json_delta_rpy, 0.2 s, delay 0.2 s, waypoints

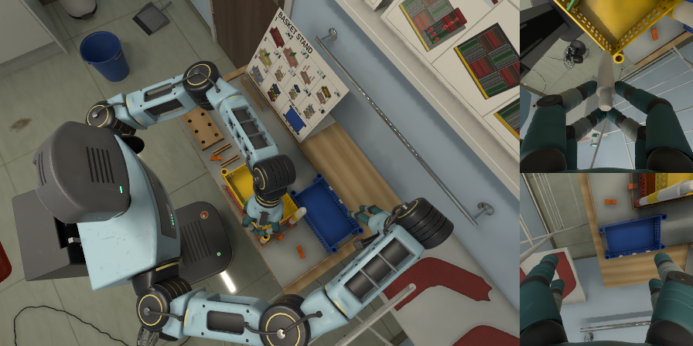R 574 -289 369, 0 0 -100, 0 100 0, 112, tips 19 -66 131, 19 66 131, -19 66 131, -19 -66 131. L 336 -159 328, -22 -29 -93, 83 -56 -2, 16, tips 18 15 131, 19 -17 131, -19 -6 128, -19 6 128. Base. Camera 271 -231 1066, 16 27 -95, 92 -39 4

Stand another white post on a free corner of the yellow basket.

{"right": {"position": {"x": 0.0, "y": 0.9, "z": 0.2}, "index": {"index_x": 0.0, "index_y": -0.1, "index_z": 0.0}, "middle": {"middle_x": 0.0, "middle_y": -0.1, "middle_z": 0.0}}, "left": {"position": {"x": 5.1, "y": -39.1, "z": -20.0}, "rotation": {"roll": -0.9, "pitch": -0.5, "yaw": -0.8}, "grip": 0.00, "thumb": {"thumb_x": 0.0, "thumb_y": -5.5, "thumb_z": -2.0}, "index": {"index_x": 0.0, "index_y": 9.3, "index_z": -2.9}, "middle": {"middle_x": 0.0, "middle_y": 1.4, "middle_z": -0.4}, "ring": {"ring_x": 0.0, "ring_y": -1.4, "ring_z": -0.4}}, "base": {"forward": -0.1, "left": 0.0, "turn_left": 0.0}}
